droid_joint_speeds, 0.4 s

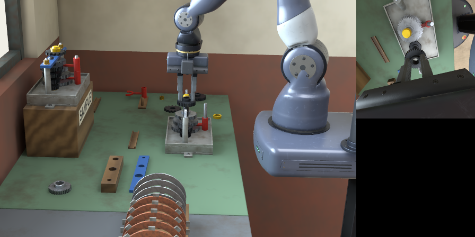R joints 16 20 115 0 44 75, 363 -86 149, 1 -1 -100, -100 1 -1, 23. Torso joints 575. Camera 368 1437 669, 1 -93 -36, -100 -2 2

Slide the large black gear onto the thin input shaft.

[0.02, 0.02, 0.00, 0.00, -0.02, -0.02, 0.88, 0.000]
